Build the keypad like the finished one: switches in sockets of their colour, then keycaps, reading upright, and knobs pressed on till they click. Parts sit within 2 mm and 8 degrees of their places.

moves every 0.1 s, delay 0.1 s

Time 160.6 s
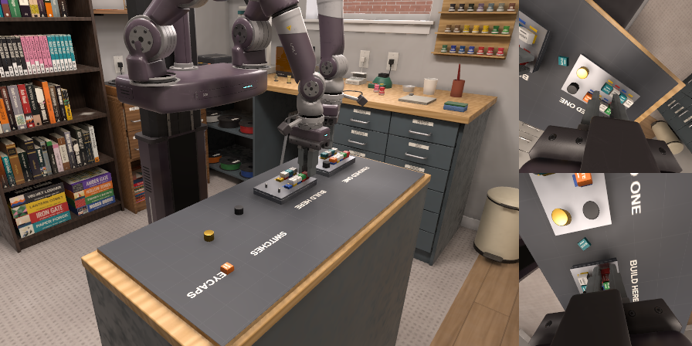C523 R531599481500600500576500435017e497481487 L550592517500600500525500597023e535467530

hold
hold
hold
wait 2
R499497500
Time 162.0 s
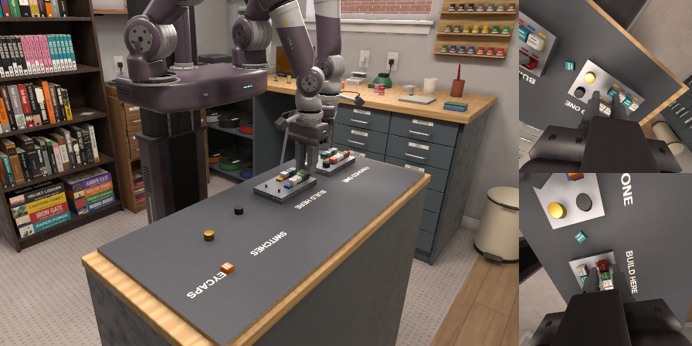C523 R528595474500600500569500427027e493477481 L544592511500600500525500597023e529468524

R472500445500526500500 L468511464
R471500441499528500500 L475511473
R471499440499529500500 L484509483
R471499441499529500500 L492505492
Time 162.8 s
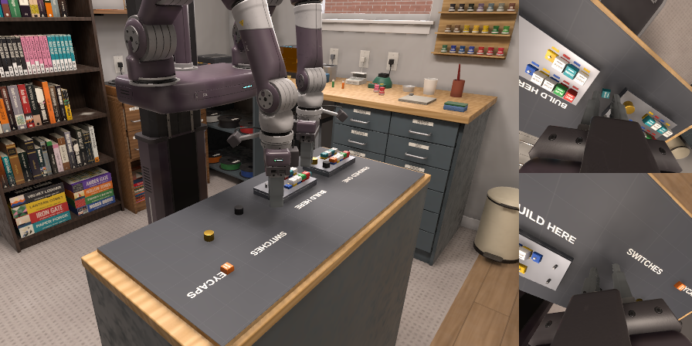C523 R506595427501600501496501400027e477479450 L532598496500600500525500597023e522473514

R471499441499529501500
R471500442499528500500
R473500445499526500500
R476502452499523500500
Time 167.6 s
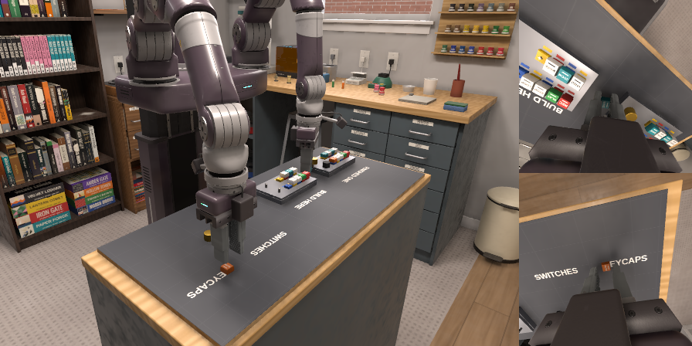C523 R487597387500600500435500424027e464491432 L532600497500600500524500597017e522474514

L490482491500484500500
L483490483500473500500
L476496476500463501500
L472499472499457501500
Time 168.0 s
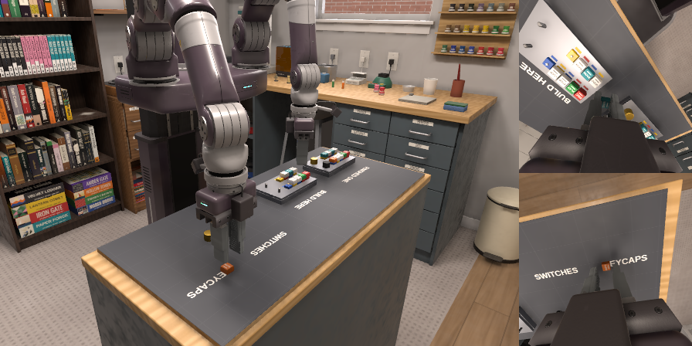C523 R487597387500600500435500424027e464491432 L526595490500600501488499599017e516471512

L470499470499454501500
L472499473499457501500
L477500478499464501500
L483500484499473500500
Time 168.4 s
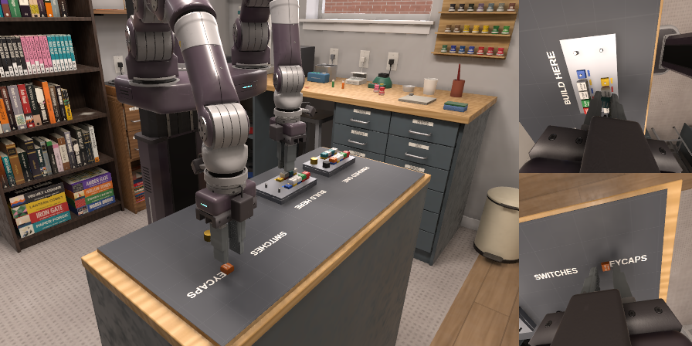C523 R487597387500600500435500424027e464491432 L515595478500600500435500576017e507473507

L489500490500483500500
L494499495500491500500
hold
hold
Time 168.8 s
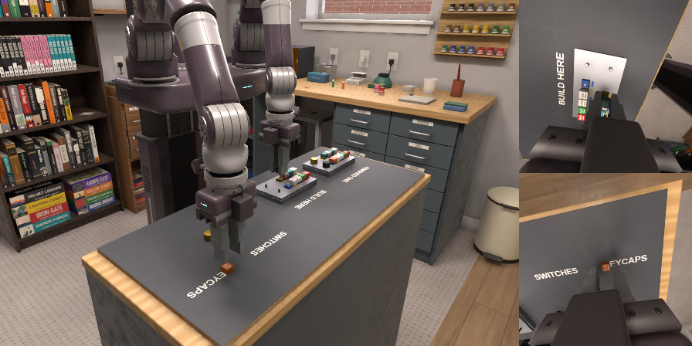C523 R487597387500600500435500424027e464491432 L512595475500600500423500564017e505474505

hold
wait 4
R500503501 L500501502
R500509501 L500504502
R500515501 L500507501
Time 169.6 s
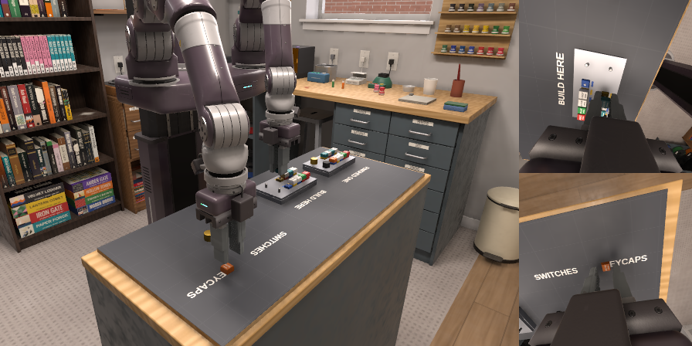C523 R487598387500600500435500424027e464493431 L512596475500600500423500564017e505475505

R500518501 L500508501
R500514501 L500508501
R500507501 L500506501
R499502502 L500503502
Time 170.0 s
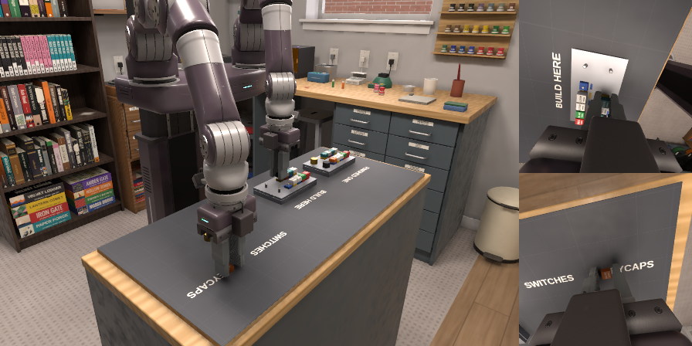C523 R488605387500600500435500424027e465497430 L512599475500600501423500564017e505478504

hold
R500499501
hold
L500502502
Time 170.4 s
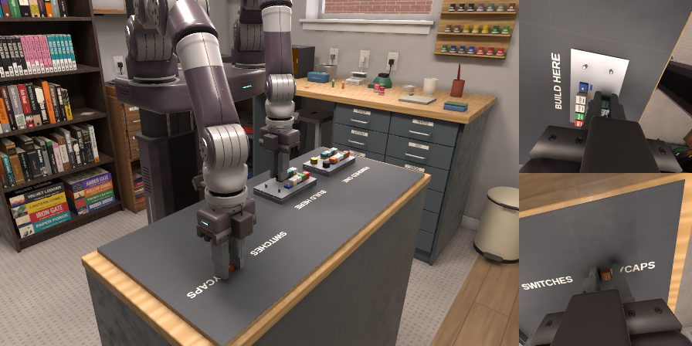C523 R487605387500600500435500424027e465498430 L512599475500600500423500564017e505478504

L500504502
L500507502
L500509502
L500510502
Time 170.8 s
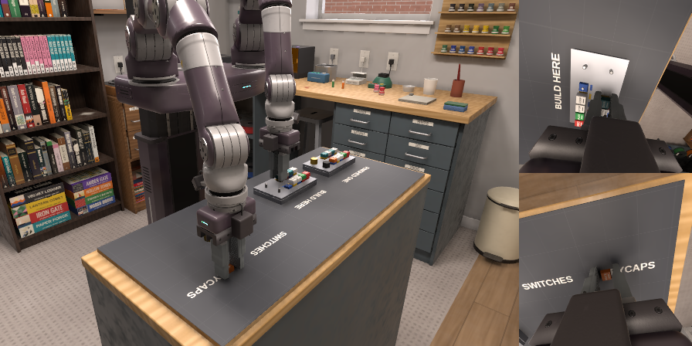C523 R487605387500600500435500424027e465498430 L512600475501600500423500564017e505478504

hold
hold
L500506502499500501500
L500502502
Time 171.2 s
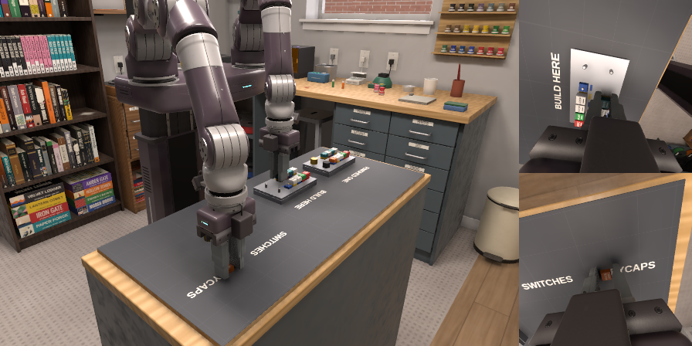C523 R487605387500600500435500424027e465498430 L512600475501600500423500564017e506478504

L500501502
L500501502500500500500
hold
hold
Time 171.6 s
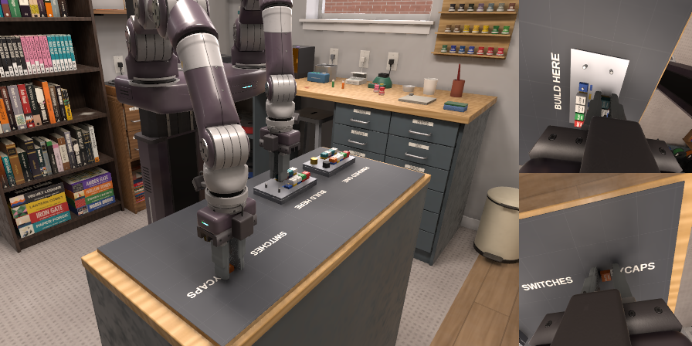C523 R487605387500600500435500424027e465498430 L512600475500600500423500564017e506478504

L500499501
hold
hold
hold
R500499502500500500473 L500499501500500500513
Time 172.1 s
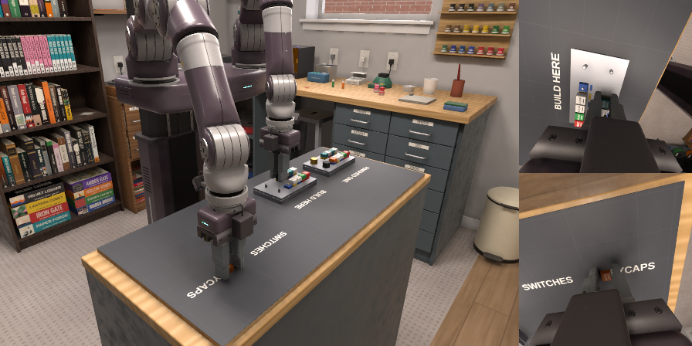C523 R487605387500600500435500424027e465498430 L512600475500600500423500564017e506478504

hold
hold
hold
hold
R499494501 L500496502
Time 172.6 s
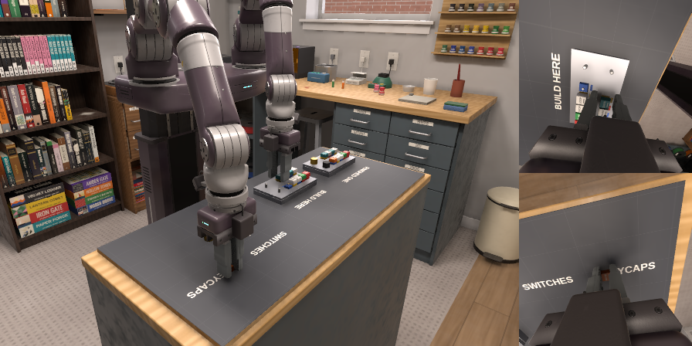C523 R488605387500600500435500424017e465498430 L512599475500600500423500564030e506478504

R500487502 L500492502
R502479507500503500500 L502487505
R505474514500507500500 L505483508
R510477527500514500500 L512484514
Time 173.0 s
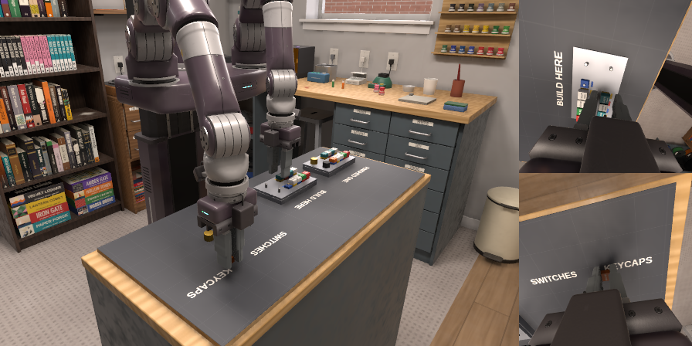C523 R488598389500600500431500427017e465490433 L513595476500600500423500564030e506474506

R516484540500522500500 L519489519
R521491554500531500500 L524494526
R525496562501536500500 L528498529
R526499567501538499500 L530499531
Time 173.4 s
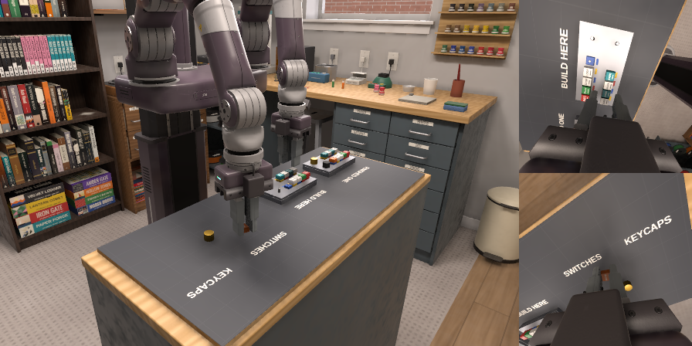C523 R496594409500600499408499460017e471480443 L522592486500600500423500564030e513469512

R526500567501538499500 L530499532
R526499568501538499500 L530499532
R526499568502539499500 L529500532
R526500566502538499500 L529500531
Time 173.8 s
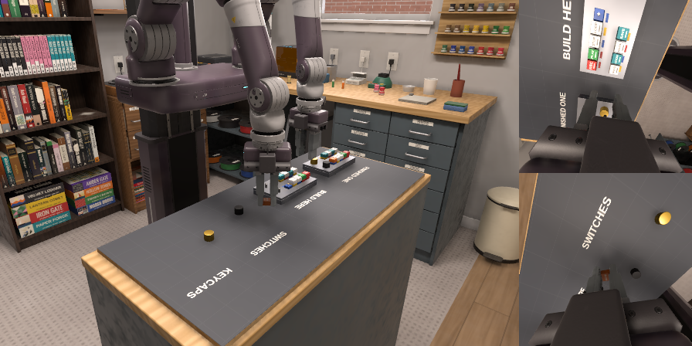C523 R506594437500600499401500514017e480475458 L534592498499600500423500564030e522468519

R525500564501537499500 L528499530
R521500555501531499500 L525499525
R517500545501525499500 L520499521
R512500532501518499500 L513500515
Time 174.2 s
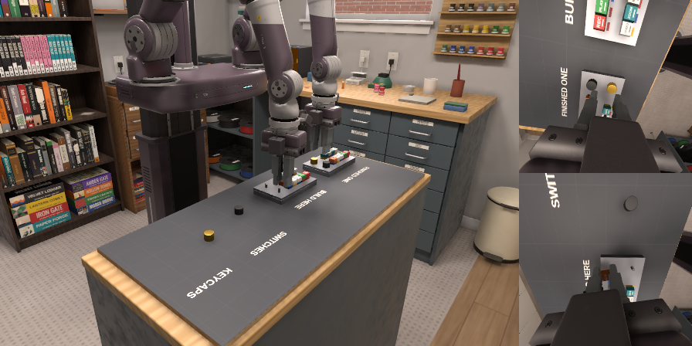C523 R515594459500600499417500556017e487474472 L545592509499600500423500564030e530467526

R507500520501512500500 L507500509
R504499510501506500500 L503499504
hold
hold
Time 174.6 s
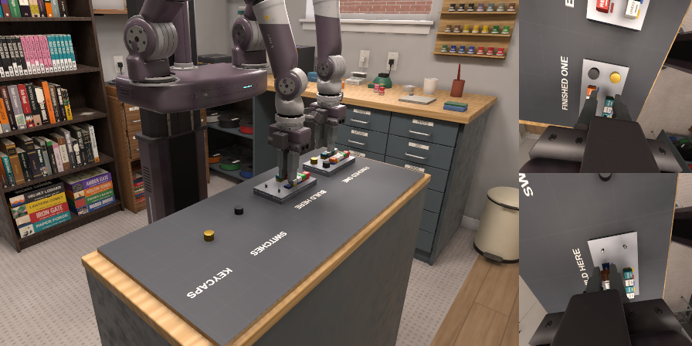C523 R517594465500600500424500564017e488474476 L547592511500600500423500564030e532467527

hold
hold
R499500500
L499500500
R498500500
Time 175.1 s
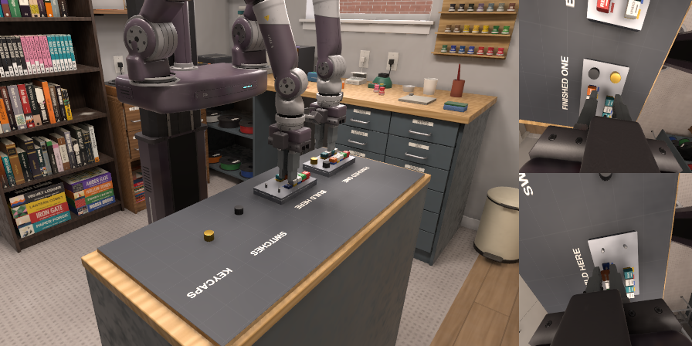C523 R517594465500600500423500564017e488474475 L547592511500600500423500564030e532467527

L498499500
hold
hold
hold
hold
